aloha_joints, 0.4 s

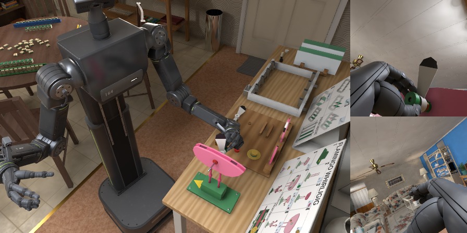R joints -15 15 66 131 -86 67 -155, 346 -410 384, 67 70 -24, 73 -58 35, 81, tips 13 -10 103, 18 89 104, 3 90 105, -11 90 102, -24 88 86. L joints 11 9 4 75 132 -65 -65, 532 139 220, 22 -97 0, -61 -14 -78, 17, tips 13 -24 104, 20 -52 106, 5 -54 106, -9 -34 48, -18 -34 44. Torso joints 826. Base. Camera 868 -387 981, -54 47 -70, 69 73 -4
[0.189, 0.160, 0.078, 1.300, 2.297, -1.131, -1.133, 0.21, 0.013, -0.024, 0.104, 0.020, -0.052, 0.106, 0.005, -0.054, 0.106, -0.009, -0.034, 0.048, -0.018, -0.034, 0.044, -0.257, 0.254, 1.155, 2.291, -1.496, 1.161, -2.712, 1.00, 0.013, -0.010, 0.103, 0.018, 0.089, 0.104, 0.003, 0.090, 0.105, -0.011, 0.090, 0.102, -0.024, 0.088, 0.086, 0.826, 0.000, 0.000, 0.000]

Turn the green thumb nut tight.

[0.202, 0.154, 0.084, 1.276, 2.311, -1.167, -1.176, 0.03, 0.015, -0.035, 0.101, 0.019, -0.046, 0.104, 0.004, -0.048, 0.104, -0.008, -0.035, 0.047, -0.018, -0.035, 0.043, -0.257, 0.253, 1.157, 2.291, -1.494, 1.162, -2.712, 1.00, 0.013, -0.010, 0.103, 0.018, 0.089, 0.104, 0.003, 0.090, 0.105, -0.011, 0.090, 0.102, -0.024, 0.088, 0.086, 0.826, 0.000, 0.000, 0.000]
